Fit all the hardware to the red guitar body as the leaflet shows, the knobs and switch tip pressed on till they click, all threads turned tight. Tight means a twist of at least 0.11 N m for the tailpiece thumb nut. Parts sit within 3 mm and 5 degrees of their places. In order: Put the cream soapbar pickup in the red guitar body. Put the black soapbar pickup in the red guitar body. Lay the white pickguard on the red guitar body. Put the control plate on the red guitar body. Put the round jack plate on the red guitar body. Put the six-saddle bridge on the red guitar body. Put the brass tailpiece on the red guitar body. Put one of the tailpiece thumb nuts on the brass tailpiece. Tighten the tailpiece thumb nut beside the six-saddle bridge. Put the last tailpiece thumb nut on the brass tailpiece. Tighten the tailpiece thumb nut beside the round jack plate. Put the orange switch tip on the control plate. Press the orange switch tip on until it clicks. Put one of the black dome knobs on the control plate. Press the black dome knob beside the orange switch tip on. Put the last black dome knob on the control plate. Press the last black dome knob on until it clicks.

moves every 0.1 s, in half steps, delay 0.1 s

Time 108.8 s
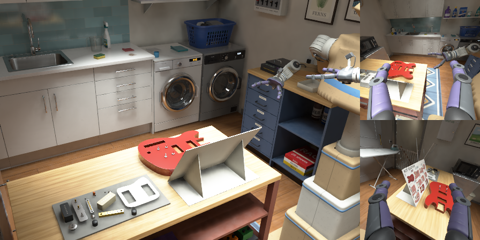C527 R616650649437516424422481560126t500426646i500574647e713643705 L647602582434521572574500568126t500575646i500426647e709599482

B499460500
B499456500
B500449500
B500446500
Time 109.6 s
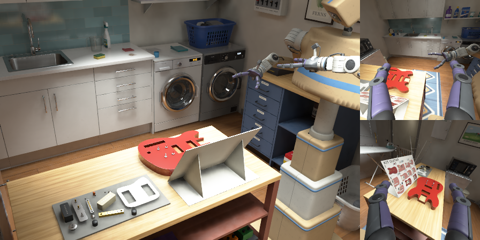C527 R594650685438516424422481560126t500426646i500574647e691644739 L626601618433521572573500568126t500575646i500426647e693601514

B499436500
B499434500
B500433501
B500432501
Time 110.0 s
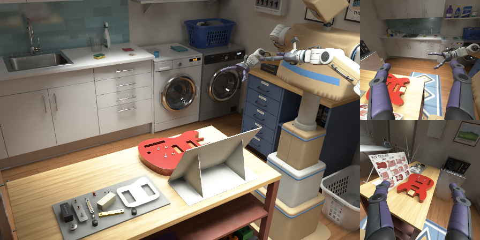C527 R580650710438516423422481559126t500426646i500574647e677644764 L612601643433521572573500568126t500575646i500426647e679600539

B499432501
B499432501
B500434500
B500434500
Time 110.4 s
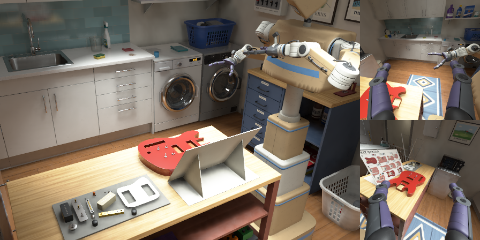C527 R565650736438516423422481559126t500426646i500574647e662644789 L597601669433521571573500568126t500575646i500426647e665600564

B499438501
B499440501
B500440500
B500445500
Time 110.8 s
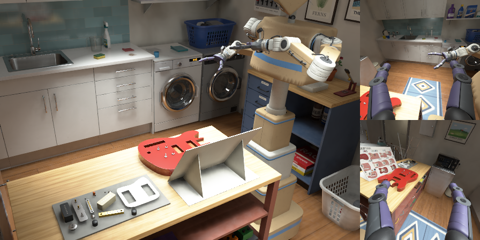C527 R552650759438516423422481559126t500426646i500574647e648644813 L583601692433521571573500568126t500575646i500426647e651600588

B499449501
B499452501
B500456500
B500460500
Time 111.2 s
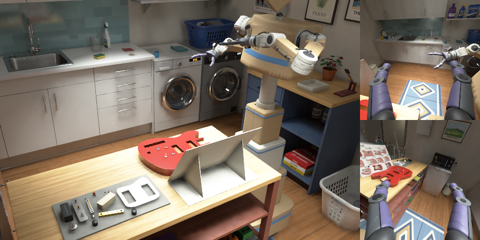C527 R540650777438516423422481559126t500426646i500574647e636644832 L572601711433521571573500568126t500575646i500426647e640600607

B500465500
B500471500
B500476500
B500481501
